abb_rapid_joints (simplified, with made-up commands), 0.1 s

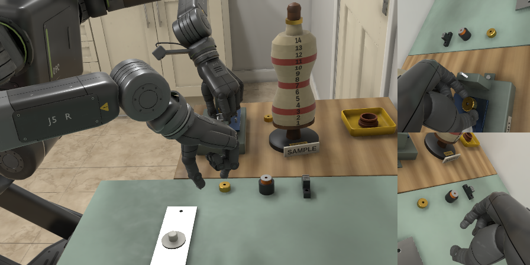R joints 116 80 -108 113 94 -50 -3, 473 -324 103, 0 0 -100, 82 57 0, 17, tips 15 24 124, 15 70 126, 7 43 74, -10 41 66, -22 39 60. L joints 104 24 -103 110 63 -50 47, 466 -44 59, 0 0 -100, -64 77 0, 12, tips 18 -27 124, 16 -64 125, 7 -44 71, -10 -40 62, -21 -40 56. Torso joints 185. Base. Camera 559 -920 518, -15 86 -48, 99 11 -10
T_ROB_R: MoveAbsJ [116.3,80.0,-108.5,113.2,94.1,-50.3,-3.1], v10, fine, tool0;
T_ROB_R: g_MoveTo 17.2;
T_ROB_R: Set_thumb [14.8,24.2,124.4];
T_ROB_R: Set_index [14.9,69.5,125.6];
T_ROB_R: Set_middle [6.5,43.3,73.6];
T_ROB_R: Set_ring [-9.7,40.7,65.6];
T_ROB_R: Set_little [-21.5,39.3,59.6];
T_ROB_L: MoveAbsJ [103.8,24.2,-103.0,109.7,63.1,-49.7,47.4], v10, fine, tool0;
T_ROB_L: g_MoveTo 11.5;
T_ROB_L: Set_thumb [18.1,-27.5,124.2];
T_ROB_L: Set_index [15.5,-64.4,125.4];
T_ROB_L: Set_middle [6.7,-43.5,71.0];
T_ROB_L: Set_ring [-10.0,-40.4,61.9];
T_ROB_L: Set_little [-21.2,-39.9,55.7];
Set_torso [184.9];
Set_base [0.0,0.0,0.0];

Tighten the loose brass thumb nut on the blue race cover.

T_ROB_R: Set_thumb [15.0,24.3,124.5];
T_ROB_R: Set_index [14.7,69.4,125.6];
T_ROB_R: Set_middle [6.5,43.4,73.9];
T_ROB_R: Set_ring [-9.7,40.7,65.3];
T_ROB_R: Set_little [-21.4,39.4,59.6];
T_ROB_L: MoveAbsJ [102.8,20.7,-101.5,112.0,53.7,-63.5,71.3], v150, fine, tool0;
T_ROB_L: g_MoveTo 12.3;
T_ROB_L: Set_thumb [17.9,-27.7,124.2];
T_ROB_L: Set_index [14.5,-66.2,124.4];
T_ROB_L: Set_middle [6.6,-43.5,70.8];
T_ROB_L: Set_ring [-10.1,-40.4,62.4];
T_ROB_L: Set_little [-20.7,-39.9,55.8];
Set_base [0.0,-0.1,0.0];
